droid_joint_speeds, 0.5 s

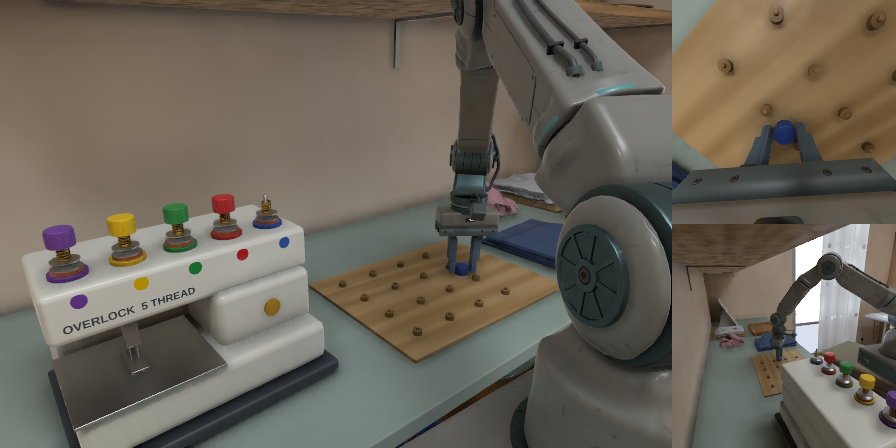R joints 27 52 -14 90 18 40 -17, 516 -338 26, 1 0 -100, 54 84 1, 31. Torso joints 537. Base. Camera -44 329 418, 79 -51 -34, -55 -83 -2

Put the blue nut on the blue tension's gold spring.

[-0.01, -0.04, -0.01, 0.01, -0.01, 0.03, 0.01, 0.84, 0.000, 0.000, 0.000, 0.000]
